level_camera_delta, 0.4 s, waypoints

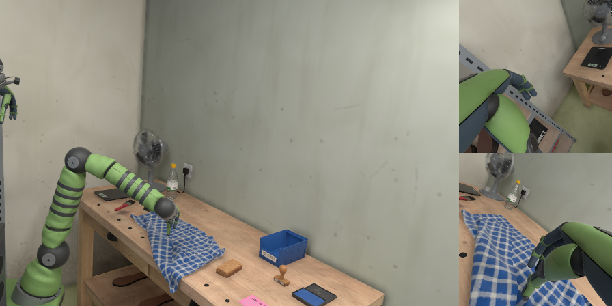R -189 709 1569, -2 93 38, 23 -36 90, 31, tips 15 18 147, 23 64 144, 6 64 144. L -936 308 1657, 0 100 0, 19 0 -98, 118, tips 15 27 141, 23 -110 144, 6 -110 144. Camera 816, 2 21 98, 100 -10 0

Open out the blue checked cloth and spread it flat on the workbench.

R465503669481486496501t500500500i500499500m500500500 L500500500500500500500
